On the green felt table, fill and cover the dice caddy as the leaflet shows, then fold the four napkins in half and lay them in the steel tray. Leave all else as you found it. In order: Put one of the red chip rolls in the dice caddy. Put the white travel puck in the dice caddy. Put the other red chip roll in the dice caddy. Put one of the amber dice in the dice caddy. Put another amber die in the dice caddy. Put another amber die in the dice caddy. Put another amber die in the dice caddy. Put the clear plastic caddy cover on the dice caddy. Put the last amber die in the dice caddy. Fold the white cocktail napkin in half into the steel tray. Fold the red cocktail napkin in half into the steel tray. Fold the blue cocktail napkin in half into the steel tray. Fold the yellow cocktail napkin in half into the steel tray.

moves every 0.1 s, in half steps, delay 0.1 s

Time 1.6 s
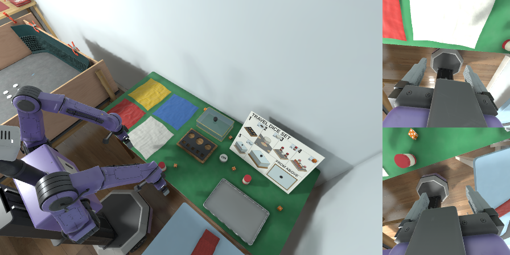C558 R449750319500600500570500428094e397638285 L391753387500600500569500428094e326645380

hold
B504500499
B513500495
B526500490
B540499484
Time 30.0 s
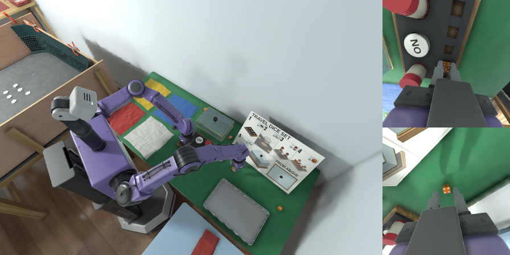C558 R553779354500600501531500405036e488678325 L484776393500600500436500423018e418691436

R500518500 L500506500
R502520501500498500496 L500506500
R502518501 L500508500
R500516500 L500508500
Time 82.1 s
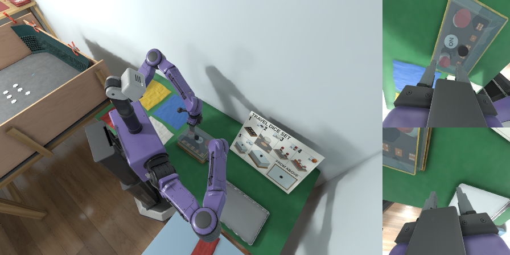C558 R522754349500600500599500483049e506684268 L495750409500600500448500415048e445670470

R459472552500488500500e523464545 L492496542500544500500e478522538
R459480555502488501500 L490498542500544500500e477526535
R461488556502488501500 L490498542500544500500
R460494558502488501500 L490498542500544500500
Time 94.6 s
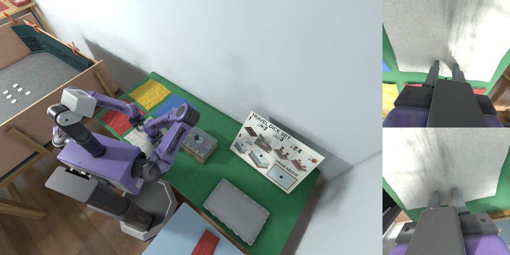C558 R432786399500600500570500572034e489674376 L398786432500600501430501428034e319704438

L498506499499500502497
R500502500 L498506499499500502490
hold
L499506497497500501509
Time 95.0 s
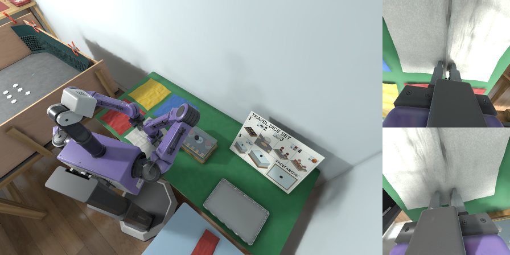C558 R432786399500600500570500572029e489674376 L398786432500600501430501428020e319704438

hold
hold
hold
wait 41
R500504500500500500495 L500506500499500502496
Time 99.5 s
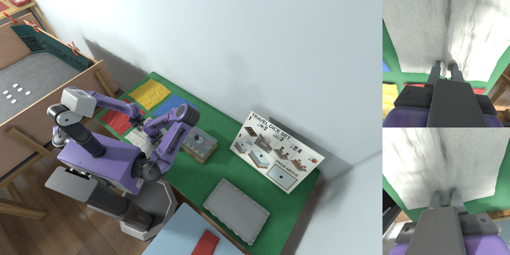C558 R432786399500600500570500572029e489674376 L398786432500600501430501428028e319704438

hold
R502504501500500500497 L498506499499500502497
hold
R502504501498500499497 L498506499497500501497
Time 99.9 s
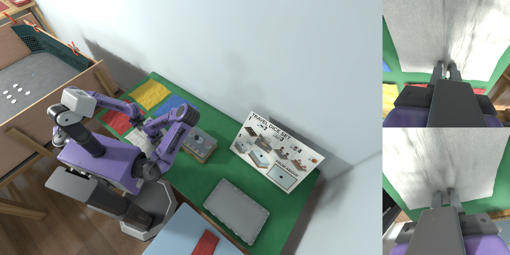C558 R432786399500600500570500572022e489674376 L398786432500600501430501428022e319704438

hold
hold
R502502501500500500500
R502502501500500500495 L498506499499500502495
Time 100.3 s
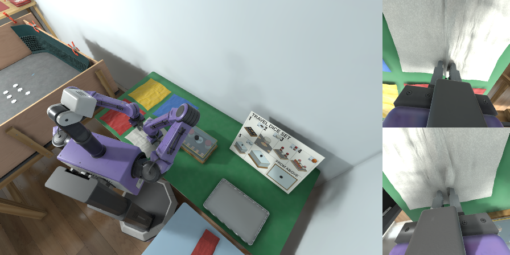C558 R432786399500600500570500572019e489674376 L398786432500600500430501428019e319704438

hold
hold
hold
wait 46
R500502500500500500495 L498506499497500501495
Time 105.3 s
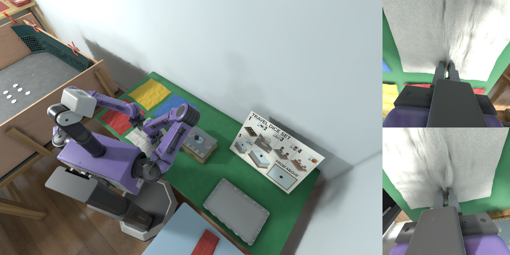C558 R432786399500600500570500572014e489674376 L398786432500600501430501428014e319704438

Le500510500
hold
hold
L498506499500500500500
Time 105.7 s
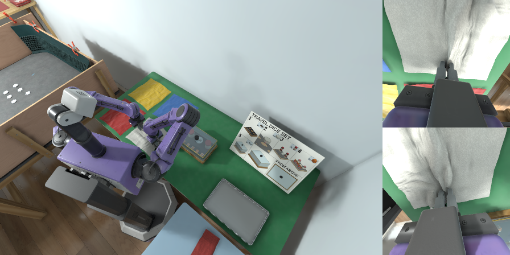C558 R432786399500600500570500572009e489674376 L398786432500600500430500428009e319705438

R500504500500500500495 L498506499500500500495
R500504500500500500495
hold
hold
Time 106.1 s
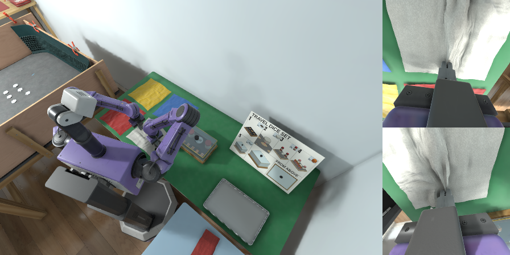C558 R432786399500600501570500572002e489674376 L398786432500600501430501428002e319705438

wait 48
R500496500498500499500 L497500501
R500490500 L497494501
R500478500e509492489 L497482501
R501466498 L500470500
R501456498 L500456500
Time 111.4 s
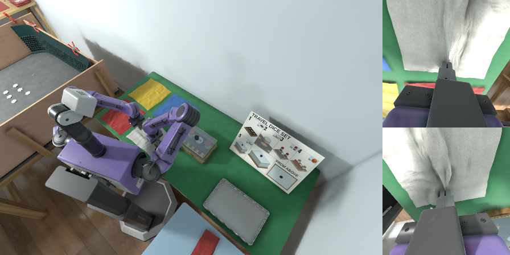C558 R432784400500600500570500572002e489673375 L398784432500600500430500428002e319704438

R501448498 L501446498e493474496
R500438500 L500438500e491472495
R500432500 L500432500e492466493
R500426500 L499426502e493462492
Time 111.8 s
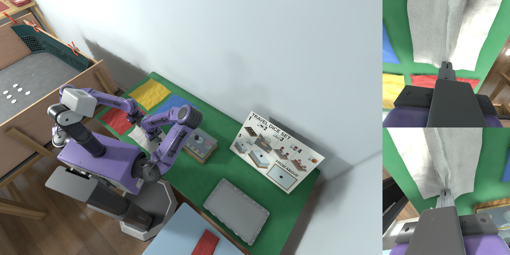C558 R432774399500600500570500572002e491669370 L398774432500600500430500428002e317699437

R501426498 L500424500e492460491
R500424500 L500424500e494462490
R502426501498498499500 L500426500499498502500e496464491
R508432507498492499500 L499430497499492502500
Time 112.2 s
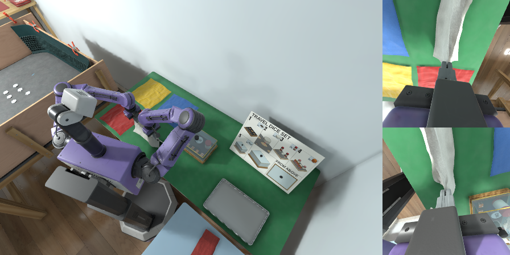C558 R432760399500600500570500572002e494664362 L398760432500600500430501428002e316692435

R515436511500486500500 L499436495499486502500
R522444517500478500500 L499442490500478500500
R527446522500472500500e525510477 L498448487500472500500
R528452528498468499500 L499450486499468502500
